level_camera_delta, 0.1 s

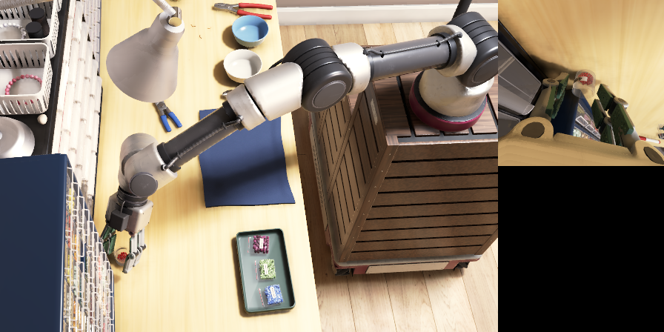R -232 1213 530, -24 83 -50, 90 -1 -44, 52. Camera 1250, 4 84 53, 100 -4 0

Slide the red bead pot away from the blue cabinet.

R500499500500500500460
